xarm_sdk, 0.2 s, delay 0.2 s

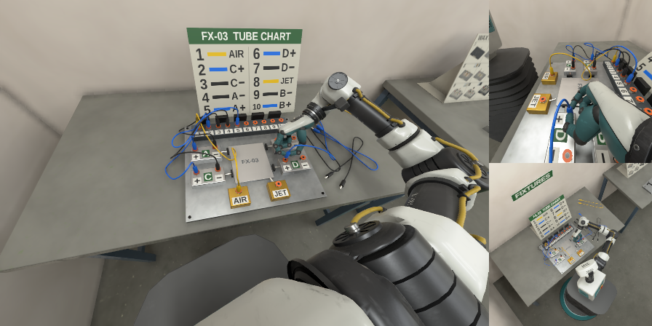R 342 -329 63, -54 32 -78, 48 88 3, 2, tips 17 34 106, 18 58 108, 6 45 63, -10 43 56, -22 42 51. Base. Head -27 48. Camera 141 -41 487, 46 -30 -84, -45 -89 7
arm.set_servo_cartesian([342.0, -328.7, 63.2, 177.6, -38.8, 152.7])
arm.set_gripper_position(17)
arm.move_thumb(17.4, 34.3, 106.0)
arm.move_index(18.5, 57.6, 108.2)
arm.move_middle(6.3, 44.6, 62.5)
arm.move_ring(-10.2, 43.4, 55.7)
arm.move_little(-21.9, 41.8, 50.8)
base.move(0.0, 0.0, 0.0)
head.move(-26.9, 48.0)

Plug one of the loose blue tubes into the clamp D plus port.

arm.set_servo_cartesian([341.0, -328.3, 66.3, 177.7, -38.8, 152.6])
arm.set_gripper_position(0)
arm.move_thumb(16.2, 40.2, 103.0)
arm.move_index(19.3, 50.7, 104.2)
arm.move_middle(6.3, 44.4, 62.7)
arm.move_ring(-10.3, 43.5, 55.5)
arm.move_little(-22.1, 41.7, 51.2)
base.move(-0.1, -0.1, 0.0)
